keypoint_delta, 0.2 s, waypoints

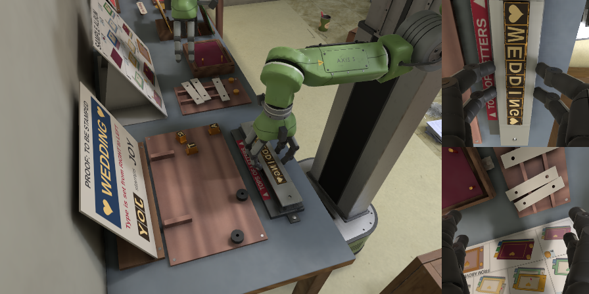R -92 484 878, 0 100 0, -2 0 -100, 126, tips 18 -74 147, 18 74 147, -18 74 147, -18 -74 147. L 127 600 538, 0 100 0, 96 0 28, 46, tips 18 31 147, 18 -31 146, -18 -31 146, -18 31 147. Base. Camera 633, 1 72 69, 100 -1 0

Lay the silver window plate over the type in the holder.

R500500500 L500506500486499496514499504t500494499i500509498m500509498r500491498 B500500500
